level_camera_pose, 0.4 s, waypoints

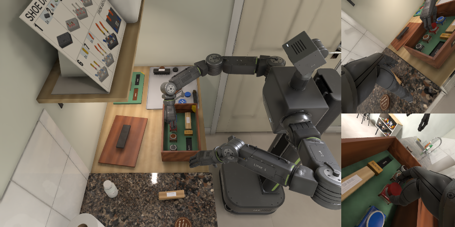R -19 1017 746, 0 100 -5, 8 -5 -100, 33, tips 12 17 104, 20 62 105, 5 63 105, -9 34 48, -18 34 43. L 113 898 446, 0 100 0, 97 0 -26, 81, tips 13 10 103, 18 -89 104, 3 -90 105, -11 -90 102, -24 -88 86. Base. Camera 1088, -2 78 63, 100 3 0
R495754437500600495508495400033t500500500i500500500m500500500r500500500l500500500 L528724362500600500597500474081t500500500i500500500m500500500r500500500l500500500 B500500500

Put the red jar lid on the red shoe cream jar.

R496757437501600493508493401019t502518496i499491499m500492498
